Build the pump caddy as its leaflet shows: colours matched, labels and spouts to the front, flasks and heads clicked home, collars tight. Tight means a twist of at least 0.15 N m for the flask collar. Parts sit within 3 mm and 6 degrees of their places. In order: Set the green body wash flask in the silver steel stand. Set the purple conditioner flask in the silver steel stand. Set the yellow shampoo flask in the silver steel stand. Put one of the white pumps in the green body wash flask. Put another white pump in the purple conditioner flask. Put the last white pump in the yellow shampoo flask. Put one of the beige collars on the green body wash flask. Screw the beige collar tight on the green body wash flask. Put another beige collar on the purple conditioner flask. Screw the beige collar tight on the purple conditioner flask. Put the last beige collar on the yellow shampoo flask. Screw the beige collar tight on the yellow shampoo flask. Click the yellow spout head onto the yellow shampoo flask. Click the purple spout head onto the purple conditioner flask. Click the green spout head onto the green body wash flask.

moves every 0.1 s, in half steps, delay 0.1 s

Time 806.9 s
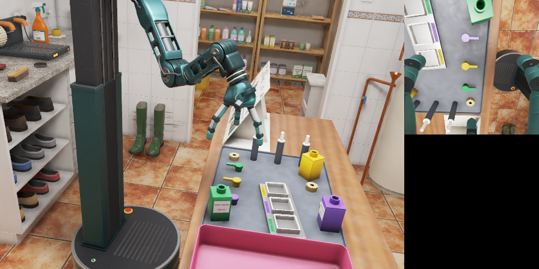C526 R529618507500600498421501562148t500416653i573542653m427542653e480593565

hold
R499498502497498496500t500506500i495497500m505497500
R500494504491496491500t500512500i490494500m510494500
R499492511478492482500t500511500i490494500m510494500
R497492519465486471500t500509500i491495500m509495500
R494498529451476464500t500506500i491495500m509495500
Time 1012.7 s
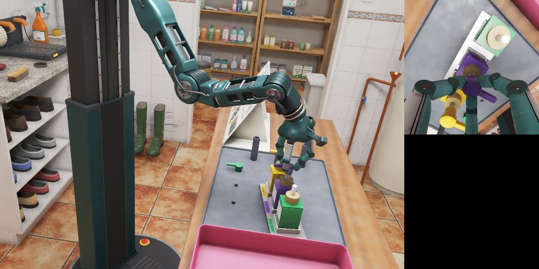C526 R567630482501600499400501499023t500481652i518510651m483510652e496588517

Rt500530482
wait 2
R502518501t500516492i481489489m521488488
R500510500t500501500i499500500m501500500
R502504501t500499500i501500500m499500500
R500500500t500499500i501500500m499500500
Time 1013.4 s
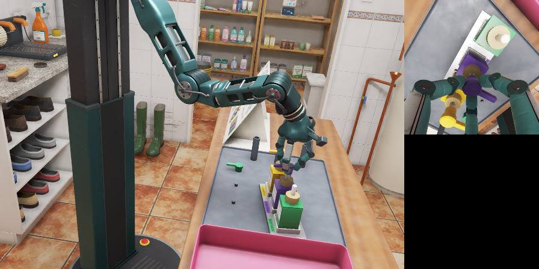C526 R567630482501600499400501499024t500480652i518511651m483510652e496588517

R500498500t500498500i501500500m499500500
Rt500498500i501501500m499501500
Rt500491500i508504500m492505500
Rt500491500i509505500m491505499
Ri506504501m493504500
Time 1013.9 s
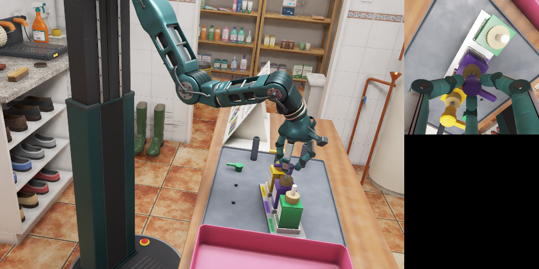C526 R567630482500600500400500499033t500476652i522512652m479512652e496588517

R500498500
R500488500
R499474502
R495454509496498491500
R490440520489498478500
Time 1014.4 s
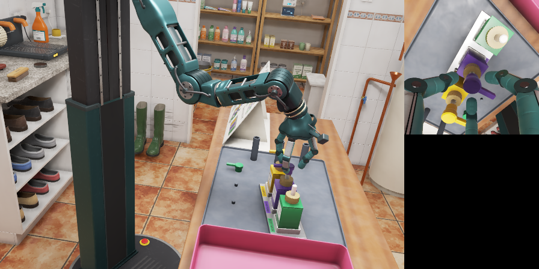C526 R567627482500600500400500499047t500469652i528516653m472516652e496588517

R478442538480498461500
R467450555473496443500
R457464575471492434500
R451472587474490433500
R446488603482490446500
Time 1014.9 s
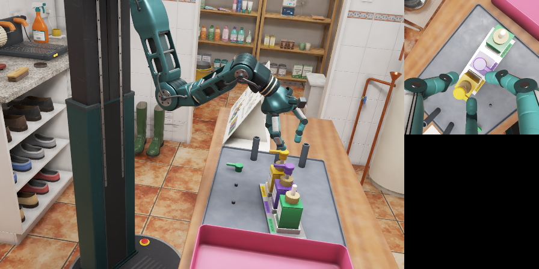C526 R561613495543588480410542490047t500468652i528516653m472516652e467603537

R441504611494490463500
R444526615507488495500
R450544611518486527500
R460566601524488555500
R465588587523490570500
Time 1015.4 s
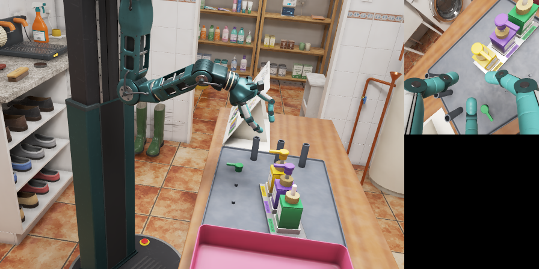C526 R547618524552585488415550483047t500468652i528516653m472516652e447604547

R475606568516494571500
R480614553511494562500
R486608536507496544500
R492592521503498524500
R495570509501500512500
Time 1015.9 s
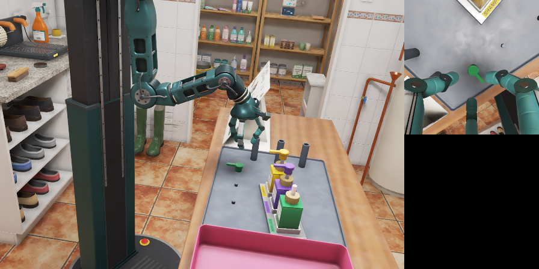C526 R541643538506600499402506482047t500468652i528516653m472516652e457605544

R498550504
R500528500
hold
hold
hold
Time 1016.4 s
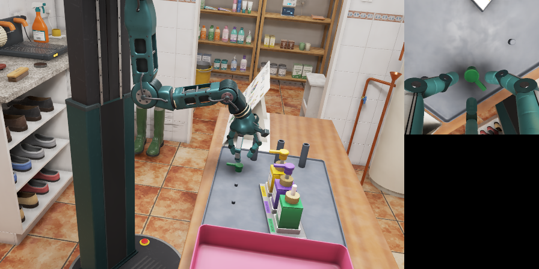C526 R540654539501600500402501482047t500468652i528516653m472516652e458605545

R500512500
R500526500502500501500
R498540499
R500542500
R500536500
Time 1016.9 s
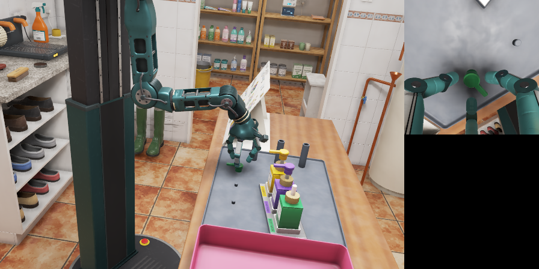C526 R540660539500600500402500482047t500468652i528516653m472516652e457605545

R499524502
R500512500
hold
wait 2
Rt500504500i495497500m504498500
hold
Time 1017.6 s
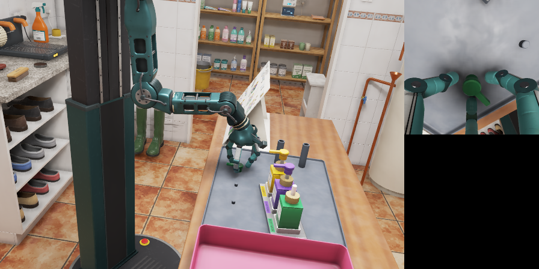C526 R540665539500600500402500482047t500468652i528516653m472516652e457605545

Rt500504500m504498500
Rt500504500i495497500m504498500
Rt500504500i495497500m504498500
Rt500504500m504498500
Rt500504500i495497500m504498500
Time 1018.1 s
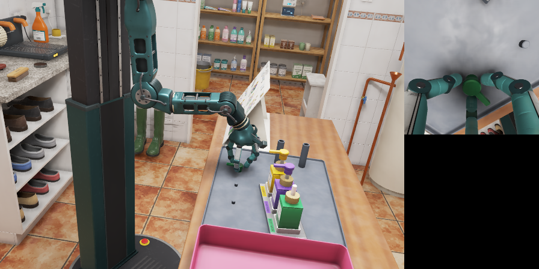C526 R540665539500600500402500482034t500475652i521512653m478513652e457605545

Rt500504500i495497500m504498500
Rt500504500i495497500m504497500
Rt500505498i492495496m508496497
Rt500517491i478487485m522487486
Rt500527484i466480473m534481474
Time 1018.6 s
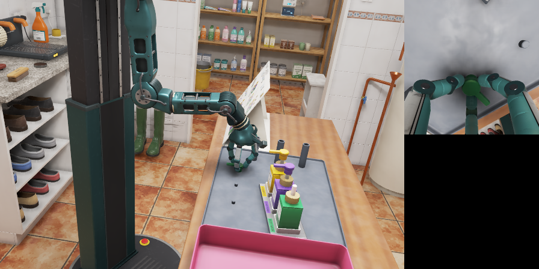C526 R540665539500600500402500482025t500479652i517510653m481511653e457605545

R500494500t500529482i464479470m536479471
R500482500t500524487i470483478m530483479
R501462498t500520490i474485483m526485483
R500440496
R505416485
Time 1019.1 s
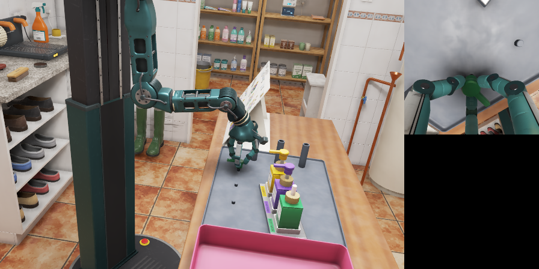C526 R540659539501600500402501482023t500480651i516509652m482510652e457605545

R511398470t500522488i473484480m528484481
R518392451501498503500t500524486i469482477m531482477
R523398433501496503500t500527484i467481473m534480474
R528408418499494502500t500528483i465480472m535479472
R532416406500494500500
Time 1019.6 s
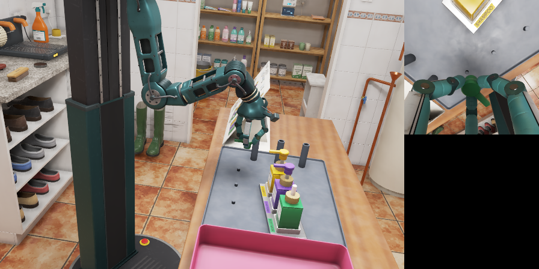C526 R544634527501600501402501480023t500480651i516509652m482510652e467604541

R536426399500494500500
R536436393499494502500t500523488i471483479m530482479
R536446388499494502500t500520490i475485483m526485483
R537456387500494500500
R539466383500494500500
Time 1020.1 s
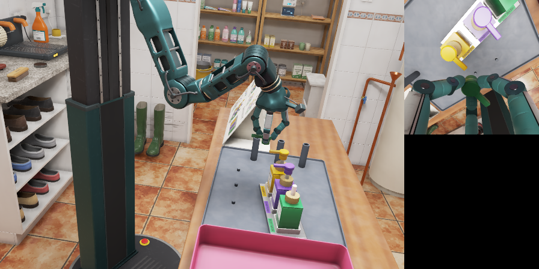C526 R554616497500600501403500474023t500480651i516509652m482510652e489593522

R540476381500494500500
R540490381498494499500t500522488i473484481m528483481
R539508383498494499500t500524486i470483477m531482477
R534526398498496499500t500527484i467481474m534480474
R526544423498498499500t500528483i465480472m535479472
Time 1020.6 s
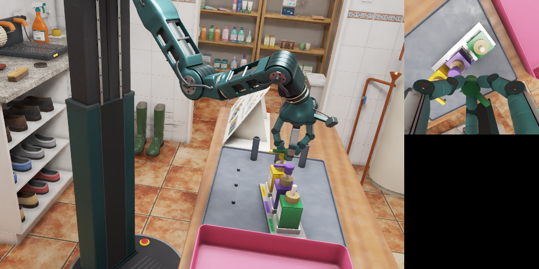C526 R563614470499600501405500469023t500480651i516509652m482510652e499581506

R516550454498498499500m535479472
R508542479m535479472
R503526495
R500512500t500526485i468482475m533480475
Rt500520489i474485482m526484482
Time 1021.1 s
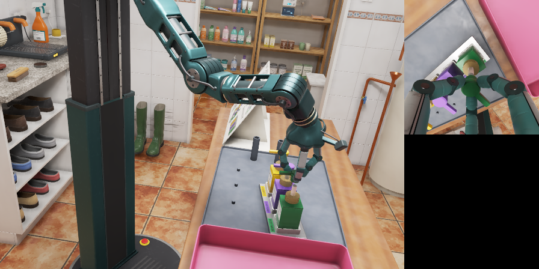C526 R566624461499600501405500468023t500480651i516509652m482510652e502574500

Rt500520490i475486483m526484483
Rm526484483
R502504501m526484483
R503510499
R503514499
R504514497
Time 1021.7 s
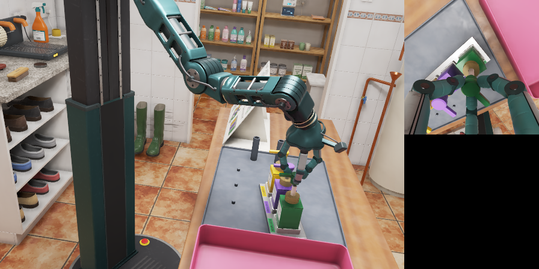C526 R566625461500600501405500468023t500480651i516509652m482510652e501574500

R503514499
R500512500
R500514500
R500514500
R500512500m526484482
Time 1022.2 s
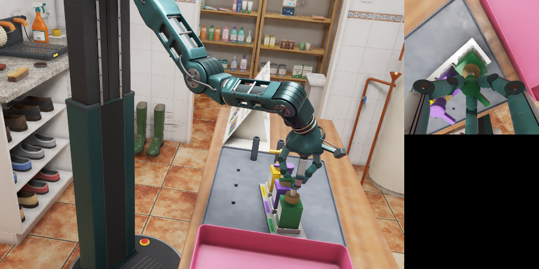C526 R566629461500600501405500469023t500480651i516509652m482510652e502573500

R500514500m526484482
R500516500t500522489i473485482m527483481
R499522502t500525486i470483478m530481478
R499526502t500527484i467481474m533479474
R499530502t500528483i466480473m535479473
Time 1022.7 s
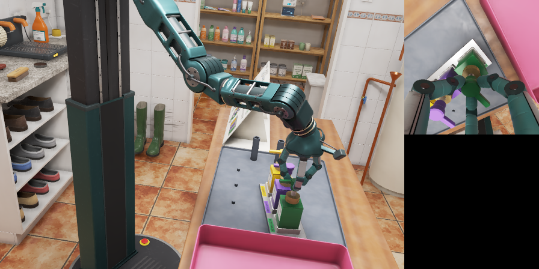C526 R567630461501600500405501469023t500480651i516509651m482510651e502573500

R497530501m534479473
Ri465480472
hold
hold
R500518500t500515493i481489488m520489489
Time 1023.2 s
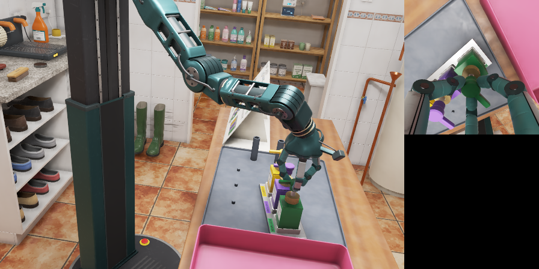C526 R566630461501600500405501468022t500480651i515509651m482510651e502573500

R500510500t500499500i499500500m501500500
R502504501i501500500m499500500
R500500500t500499500i501500500m499500500
R500498500t500499500i501501500m499500500
Rt500498500i501501500m499501500
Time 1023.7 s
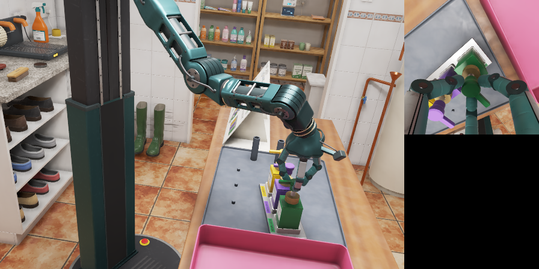C526 R566630461500600501405500468028t500478651i518510652m480512652e502574500

Rt500491500i510506500m493504500
Rt500490501m492504500
Rt500493501m494503500
R500498500m497502501
R499486502t500494501i506504501m494503501
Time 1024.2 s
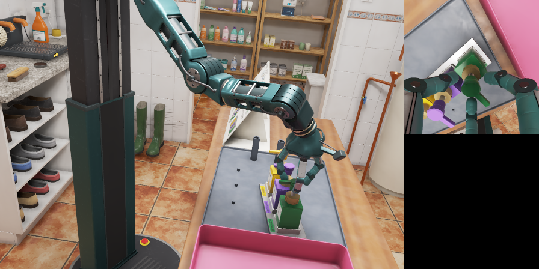C526 R566630461500600500405500468047t500468652i527516652m472516652e502573500

R499470502498500499500t500489500i510506500m490506500
R495452506495500493500t500484500i514508500m486508500
R488442510491500487500t500482500i516509500m484509500
R476444517483500476500t500482500i516509500m484509500
R466452523476500468500t500485500i514508500m486508500
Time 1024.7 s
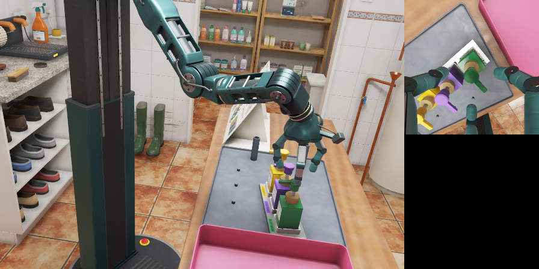C526 R565619462507600495405505468084t500449653i543525653m457525653e499577502

R454462533469500460500
R449468539464500452500i505503500
R445474542463500450500
R446478540465500453500
R454484533473500464500
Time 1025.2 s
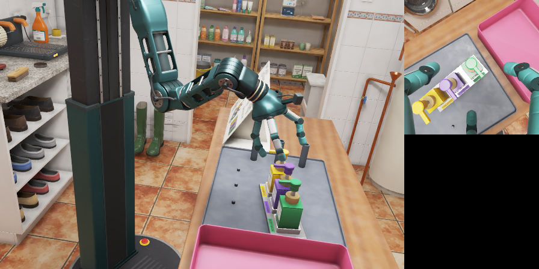C526 R554610470543584468412531463109t500437653i555531653m446531653e477598521

R468490524484500478500
R482496513492500489500
R493500505
hold
hold
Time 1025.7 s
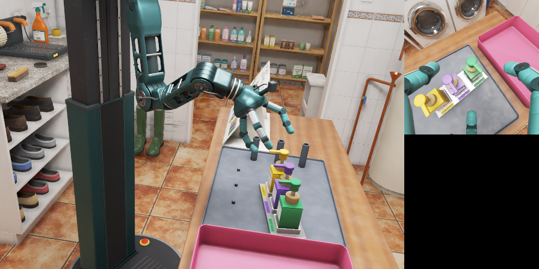C526 R548607474555573459417539459109t500437653i555532653m446531653e463603534

hold
R500500500
hold
hold
hold
hold
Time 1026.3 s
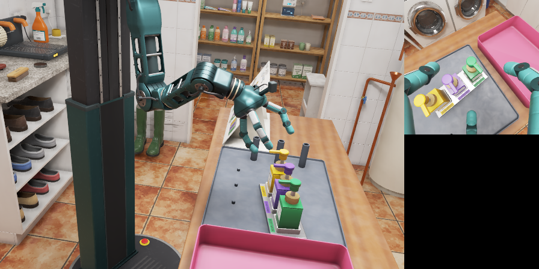C526 R548607474555573459417539459109t500437653i555532653m446531653e463603534

hold
hold
hold
hold
hold
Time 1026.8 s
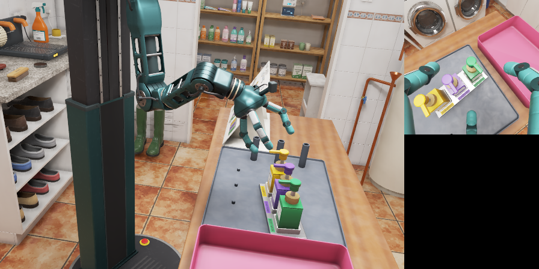C526 R548607474555573459417539459109t500437653i555532653m446531653e463603534

done
